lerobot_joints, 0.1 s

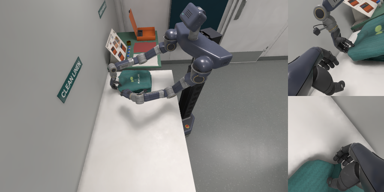R joints 21 62 -48 40 38 -84 17, 613 -248 54, -49 8 -87, 86 -14 -50, 46, tips 15 17 124, 21 78 125, 4 78 125, -13 78 122, -28 80 109. L joints -35 37 41 77 33 -81 -68, 563 -34 130, 18 -38 -91, -39 82 -42, 44, tips 15 -18 124, 21 -76 125, 4 -76 125, -13 -77 122, -28 -79 109. Torso joints 604. Base. Camera 626 716 1030, -17 -60 -78, -94 34 -5
{"right_j1.pos": 20.7, "right_j2.pos": 61.8, "right_j3.pos": -47.6, "right_j4.pos": 39.9, "right_j5.pos": 38.4, "right_j6.pos": -84.1, "right_j7.pos": 17.2, "right_grip.pos": 48, "right_thumb_x.pos": 14.9, "right_thumb_y.pos": 16.5, "right_thumb_z.pos": 124.5, "right_index_x.pos": 21.1, "right_index_y.pos": 77.6, "right_index_z.pos": 125.3, "right_middle_x.pos": 4.2, "right_middle_y.pos": 77.8, "right_middle_z.pos": 125.3, "right_ring_x.pos": -12.6, "right_ring_y.pos": 77.8, "right_ring_z.pos": 121.8, "right_little_x.pos": -27.6, "right_little_y.pos": 80.0, "right_little_z.pos": 109.4, "left_j1.pos": -35.1, "left_j2.pos": 36.8, "left_j3.pos": 41.2, "left_j4.pos": 77.3, "left_j5.pos": 33.4, "left_j6.pos": -81.4, "left_j7.pos": -67.5, "left_grip.pos": 45, "left_thumb_x.pos": 14.9, "left_thumb_y.pos": -17.7, "left_thumb_z.pos": 124.0, "left_index_x.pos": 21.0, "left_index_y.pos": -76.0, "left_index_z.pos": 125.3, "left_middle_x.pos": 3.9, "left_middle_y.pos": -76.3, "left_middle_z.pos": 125.3, "left_ring_x.pos": -12.6, "left_ring_y.pos": -77.2, "left_ring_z.pos": 121.5, "left_little_x.pos": -27.6, "left_little_y.pos": -79.2, "left_little_z.pos": 109.0, "t1.pos": 604.5, "forward.pos": 0.0, "left.pos": 0.0, "turn_left.pos": 0.0}

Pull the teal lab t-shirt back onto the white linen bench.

{"right_j1.pos": 21.7, "right_j2.pos": 60.9, "right_j3.pos": -47.8, "right_j4.pos": 42.4, "right_j5.pos": 37.9, "right_j6.pos": -84.5, "right_j7.pos": 17.9, "right_grip.pos": 40, "right_thumb_x.pos": 15.9, "right_thumb_y.pos": 24.5, "right_thumb_z.pos": 123.5, "right_index_x.pos": 21.1, "right_index_y.pos": 73.6, "right_index_z.pos": 125.3, "right_middle_x.pos": 4.2, "right_middle_y.pos": 76.2, "right_middle_z.pos": 125.6, "right_ring_x.pos": -12.6, "right_ring_y.pos": 71.8, "right_ring_z.pos": 121.8, "right_little_x.pos": -27.6, "right_little_y.pos": 74.0, "right_little_z.pos": 109.4, "left_j1.pos": -35.1, "left_j2.pos": 36.8, "left_j3.pos": 41.2, "left_j4.pos": 77.4, "left_j5.pos": 33.5, "left_j6.pos": -81.4, "left_j7.pos": -67.5, "left_grip.pos": 45, "left_thumb_x.pos": 14.9, "left_thumb_y.pos": -17.6, "left_thumb_z.pos": 124.0, "left_index_x.pos": 21.0, "left_index_y.pos": -75.7, "left_index_z.pos": 125.3, "left_middle_x.pos": 3.8, "left_middle_y.pos": -76.3, "left_middle_z.pos": 125.3, "left_ring_x.pos": -12.6, "left_ring_y.pos": -77.1, "left_ring_z.pos": 121.5, "left_little_x.pos": -27.5, "left_little_y.pos": -79.9, "left_little_z.pos": 109.0, "t1.pos": 604.5, "forward.pos": 0.0, "left.pos": 0.0, "turn_left.pos": 0.0}
